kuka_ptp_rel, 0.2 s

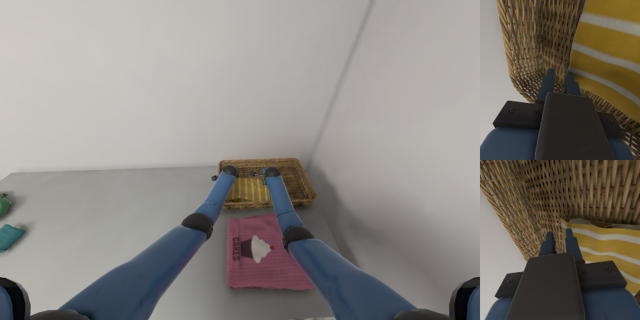R joints -6 36 57 -2 -54 94, 774 -150 858, 61 3 -79, -79 -4 -61, 22. L joints -16 44 42 -15 -51 -65, 785 57 858, 61 3 -79, -79 -5 -61, 23. Torso joints 668. Base. Head 0 42. Camera 114 0 1600, 74 0 -67, 0 -100 0

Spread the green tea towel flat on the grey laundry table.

R: PTP_REL {A1 -0.02, A2 0.27, A3 1.39, A4 -0.07, A5 -0.88, A6 -0.02}
L: PTP_REL {A1 0.14, A2 -0.54, A3 2.68, A4 0.06, A5 -1.03, A6 -0.47}
